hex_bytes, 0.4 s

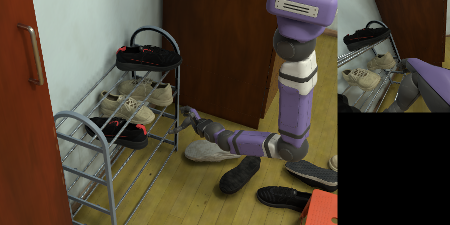R 53 1357 1485, -81 53 26, 31 0 95, 93, tips 15 -22 116, 22 115 112, 4 117 115, -13 117 113, -29 112 90. Base. Camera 1819, 1 66 75, 100 -2 0

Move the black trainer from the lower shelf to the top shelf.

80080080080080080000080080080080080080080080080080080080080080080080FAAD800
